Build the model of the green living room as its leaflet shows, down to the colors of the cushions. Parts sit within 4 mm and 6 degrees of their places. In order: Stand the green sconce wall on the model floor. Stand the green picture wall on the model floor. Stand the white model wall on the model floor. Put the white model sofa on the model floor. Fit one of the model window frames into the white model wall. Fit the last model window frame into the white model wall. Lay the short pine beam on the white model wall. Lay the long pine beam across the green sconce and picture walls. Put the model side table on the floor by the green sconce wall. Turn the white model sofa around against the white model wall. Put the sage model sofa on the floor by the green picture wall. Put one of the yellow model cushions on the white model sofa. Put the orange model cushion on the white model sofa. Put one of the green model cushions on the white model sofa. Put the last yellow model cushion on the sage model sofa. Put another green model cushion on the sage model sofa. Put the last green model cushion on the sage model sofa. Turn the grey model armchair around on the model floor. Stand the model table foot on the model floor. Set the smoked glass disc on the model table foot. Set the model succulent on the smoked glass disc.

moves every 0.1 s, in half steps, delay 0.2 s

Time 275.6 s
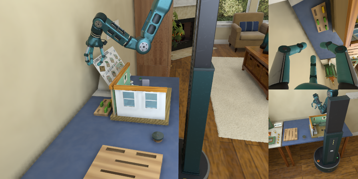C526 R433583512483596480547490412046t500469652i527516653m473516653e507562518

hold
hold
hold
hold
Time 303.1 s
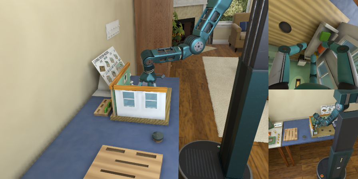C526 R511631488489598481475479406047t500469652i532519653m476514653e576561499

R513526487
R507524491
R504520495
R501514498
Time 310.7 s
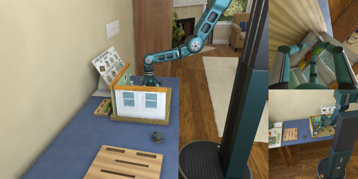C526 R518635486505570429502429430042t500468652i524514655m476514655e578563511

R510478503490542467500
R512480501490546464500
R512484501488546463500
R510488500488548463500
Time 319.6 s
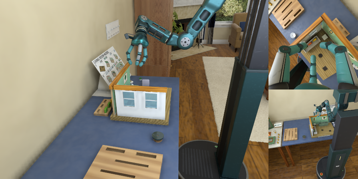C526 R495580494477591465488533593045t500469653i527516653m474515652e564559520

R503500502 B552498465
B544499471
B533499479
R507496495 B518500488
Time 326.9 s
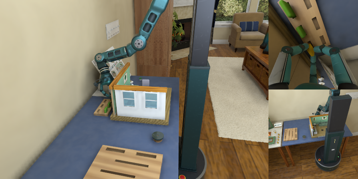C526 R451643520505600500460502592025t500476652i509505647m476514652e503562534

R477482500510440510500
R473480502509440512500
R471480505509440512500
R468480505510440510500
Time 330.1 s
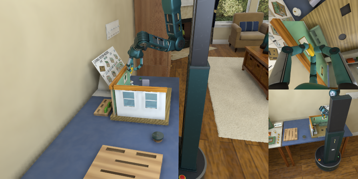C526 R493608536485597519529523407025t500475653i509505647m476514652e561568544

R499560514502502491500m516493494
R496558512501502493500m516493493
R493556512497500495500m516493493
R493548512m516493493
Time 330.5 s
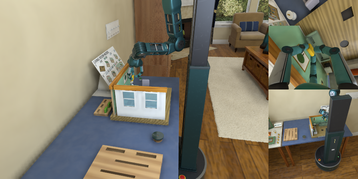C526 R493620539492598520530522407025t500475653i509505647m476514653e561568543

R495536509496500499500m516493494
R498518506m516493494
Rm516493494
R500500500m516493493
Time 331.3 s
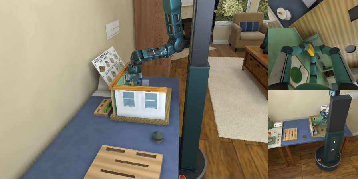C526 R492632542494598518530519406025t500475653i509505647m476514652e561569540

R497512500m516493494
R498510499m516493493
R500508497m516493493
R500504497m516493493
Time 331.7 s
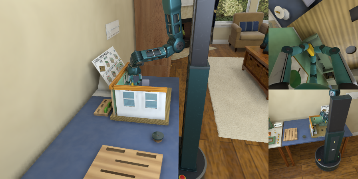C526 R492634542496599517531517407025t500475653i509505647m476514653e560569539

R498504499496500502500m516493494
R499506502493500502500m516493494
Rm516493494
R500502500m516493494
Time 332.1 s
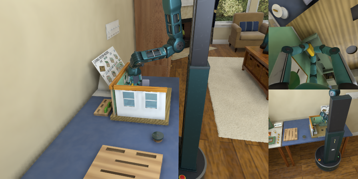C526 R492635541495599514531515406025t500475653i509505647m477513652e561569539

R500502500m516493493
Rm516493493
Rt500509497m512495496
Rt500503499m504498499
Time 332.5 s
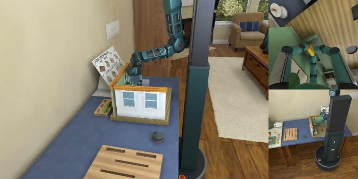C526 R492636541495599514531515406025t500475653i509505647m477513652e561569539

Rt500499500m499500500
Ri501501500m499501500
Rt500499500i502501501m498501500
Rt500498500i503502501m498501500
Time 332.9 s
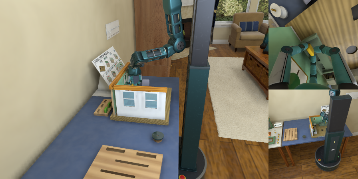C526 R492636541495599514531515406027t500473653i509505647m476514653e561569539

Rt500496500i508504502m496503500
Rt500496499i512507503m495503500
Rt500498499i512507503m495503500
Ri509505503m496502500
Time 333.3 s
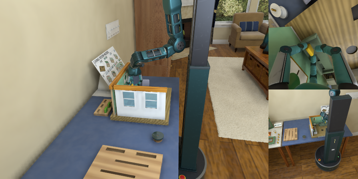C526 R492636541495599514531515406035t500470653i514508648m474515652e561569539

Rt500501500i506503502m497502500
hold
Ri502501501
hold
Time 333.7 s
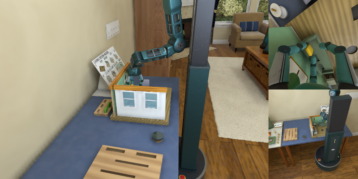C526 R492636541495599514531515406046t500469652i525514652m470517652e561569539

R500498500
R503484500
R506470499m500500501
R508464499
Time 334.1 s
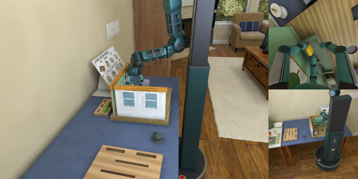C526 R492635541495599514531515406048t500469653i526515652m469518652e561569539

R510468497m503499500
R507482498m504498500
R503494500
hold
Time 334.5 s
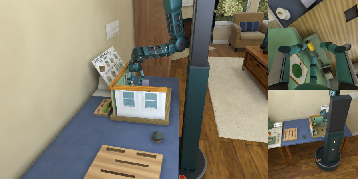C526 R493628541495599514531515406047t500469653i526515652m470517653e563568540

hold
R502484497502504501500
R505466494503506502500
R505460494502506504500
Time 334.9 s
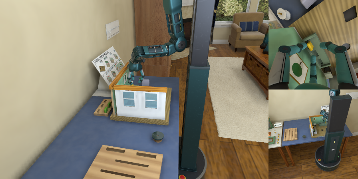C526 R494626541494599514530515406045t500469653i526515652m473516653e563568541

R503458492499506504500
R503458490498506506500
R501460488497506508500
R499460489494506508500
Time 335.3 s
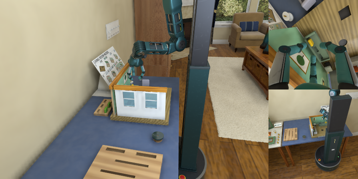C526 R495618539492599515526516405045t500469653i526515652m473516653e563568542

R497458490493506509500
R495460491491506511500
R491460488489508511500
R486462489487510513500
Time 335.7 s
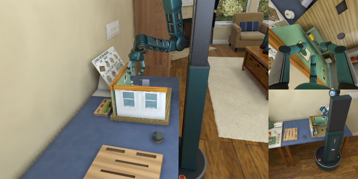C526 R494608536484598510519513403045t500469653i526515652m473516653e564568543

R480464490486512514500
R476466491483514515500
R469468494482516516500
R457470494480520520500
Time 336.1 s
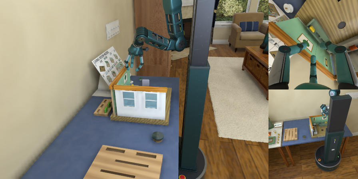C526 R490601534476597502511505401045t500469653i526515652m473516653e563568542

R444474497476526521500
R425480502473534522500
R408492504470540522500
R399508502465544518500
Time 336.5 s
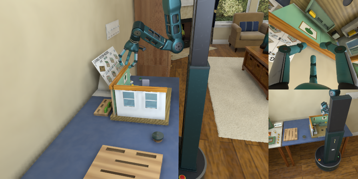C526 R477594533458590490490485402045t500469653i526515652m473516653e555570536

R399522499465546513500
R401532496465548506500
R409538492465548503500
R420538488466550501500
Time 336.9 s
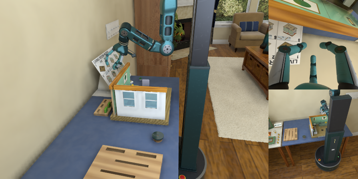C526 R457597533446583485464461415045t500469653i526515652m473516653e543571532

R430538486467552497500
R442536483468552495500
R452532480471554495500
R463528476473554492500
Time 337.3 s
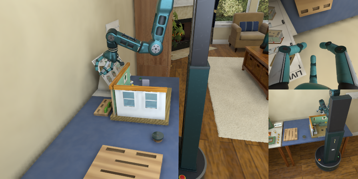C526 R439605530441579486437443447045t500469653i526515652m473516653e527570532

R473526473475554490500
R483524474476554489500
R489520471476554486500
R498516470477554484500
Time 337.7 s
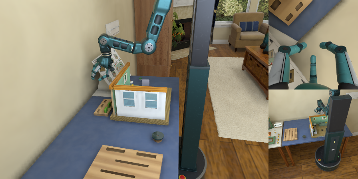C526 R431613524443582496418442496045t500469653i526515652m473516653e515566530

R503514470478554483500
R509512469478554480500
R511508470479554478500
R513506470479554476500
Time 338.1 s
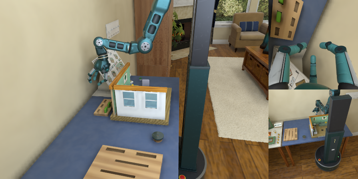C526 R432616517454589503419457539045t500469653i526515652m473516653e510564529

R515504468479552476500
R516504470480552474500
R515500471481550472500
R515500474481548472500
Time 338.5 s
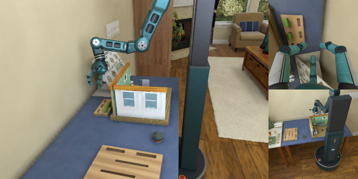C526 R436617510473596504437479574045t500469653i526515652m473516653e506562528

R514500476481546475500
R513500480485538480500
R511498486488526486500
R506500492493514492500
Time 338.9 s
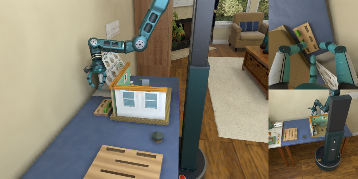C526 R439617505492600497463500593045t500469653i526515652m473516653e503561529

hold
hold
hold
R500504500
R500518500e498518499
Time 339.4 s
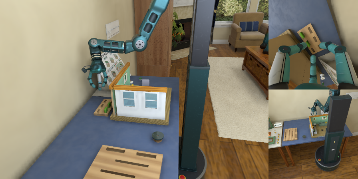C526 R440617504495600494469504595045t500469653i526515652m473516653e503561529

R500534500e498536499
R500544500e500544500
R499544502e500542500
R500538500e500540500
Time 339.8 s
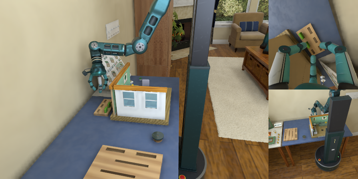C526 R440624504495600494469504595045t500469653i526515652m473516653e503568529

R500524500e500530500
Re500514500
hold
hold
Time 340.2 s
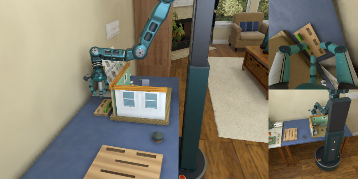C526 R440630504495600494469504595045t500469653i526515652m473516653e503574529

hold
R509512502501500493500
R519522505501500486500
R528532507502500481500
R531536506502500478500
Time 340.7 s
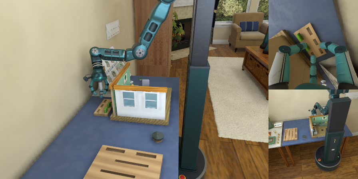C526 R442631504499600495469505595045t500469653i526515652m473516653e502573529

R523532506503500480500
R516526505502500484500
R509514502
R503504500
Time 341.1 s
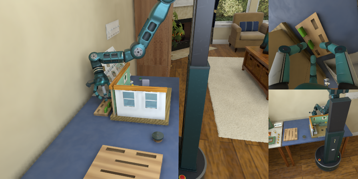C526 R447638505512599496470507595045t500469653i526515652m473516653e500572529

hold
hold
R500512500
R500526500
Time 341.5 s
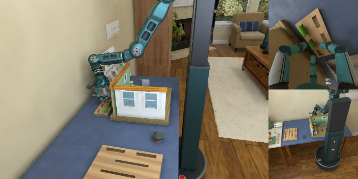C526 R449640505516599496470508595045t500469653i526515652m473516653e499571529

R500532500
R499532502
R499524502
R500516500500502500500
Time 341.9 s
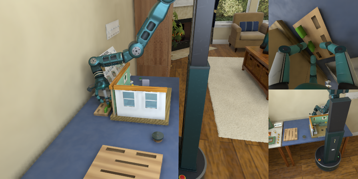C526 R449644505516599497470508595045t500469653i526515652m473516653e498571529

hold
hold
hold
hold
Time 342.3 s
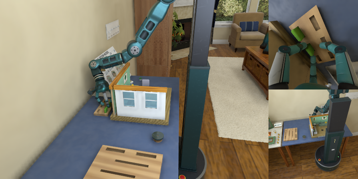C526 R449648505516599496471508595045t500469653i526515652m473516653e496570529

Rt500505500i496497500m505497500
hold
Rt500505500i496497500m505497500
Rt500500499i495497500m501499499
hold
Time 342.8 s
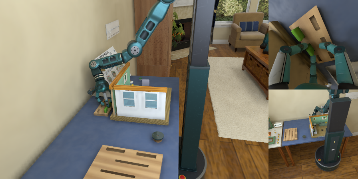C526 R449648505516599496471508595039t500473653i524514653m475514653e496570529

Rt500506498i496497498m507496497
Rt500511497i492495495m512493495
Rt500513496i489494494m516491494
R500498500
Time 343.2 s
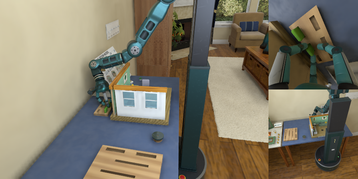C526 R449648505516599496471508595035t500473652i519511652m476514652e496570529

R500496500
R500490500i499499500
R500486500
R500484500
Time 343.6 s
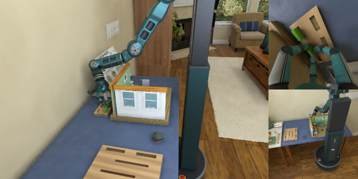C526 R449648505516599496471508595025t500474652i509505647m477513653e496570529

R500484500
R500488500
R500494500
hold
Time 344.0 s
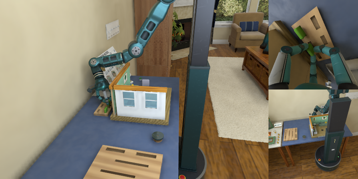C526 R449644505516599496471508595025t500474652i509505647m477513653e498571529

hold
R500496500503486502500
R497494500506470502500
R490492500509456505500
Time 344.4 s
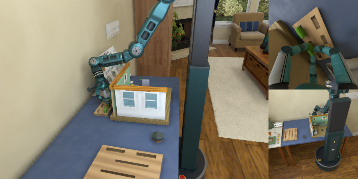C526 R449644505516599496471508595025t500474652i509505647m477513653e498571529

R483490502512448507500
R478488506512442507500
R474486507512440507500
R470486509513440510500
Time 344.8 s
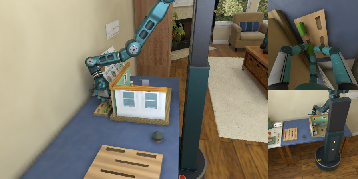C526 R446642506510599509439499579025t500474652i509505647m477513653e491566524

R467488510513440510500
R467490512513440510500
R466490514511440509500
R468490515512440507500
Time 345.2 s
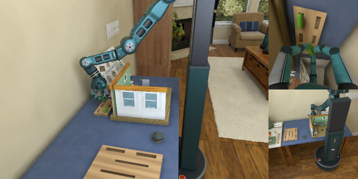C526 R439640508498598519413489548025t500474652i509505647m477513653e487562520

R466490517512440507500
R469490517512440507500
R472486516512440507500
R475484516513440505500
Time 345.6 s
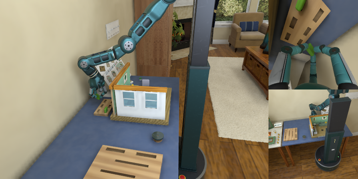C526 R431637513480595523402480497025t500474652i509505647m477513653e486560516

R478480516513440505500
R485474513513440503500
R492466514514440501500
R501458511517440501500
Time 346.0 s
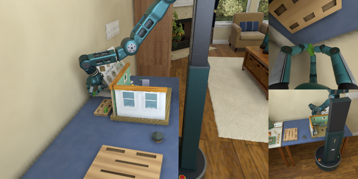C526 R425634516468593520412479457025t500474652i509505647m477513653e490564516

R513452510520440500500
R527442508521442499500
R541436506524444499500
R558430504528444499500
